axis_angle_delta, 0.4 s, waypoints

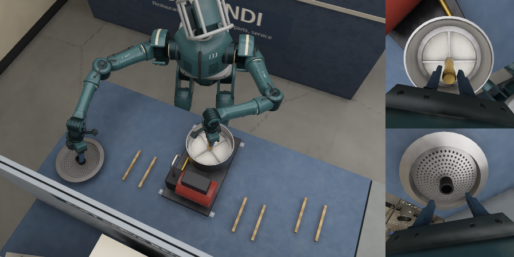R 612 -540 93, 26 -23 -94, 68 73 1, 72. L 492 85 138, 1 -3 -100, -91 -42 0, 37. Base. Camera 1179 152 1509, -47 -10 -88, -13 99 -4

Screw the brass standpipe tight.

right position: 0.0 0.0 -0.1; rotation: -0.06 -0.46 0.89 0.6
left position: 0.0 0.0 -0.1; rotation: 0.00 0.03 1.00 54.2
base: 0.0 0.0 0.0
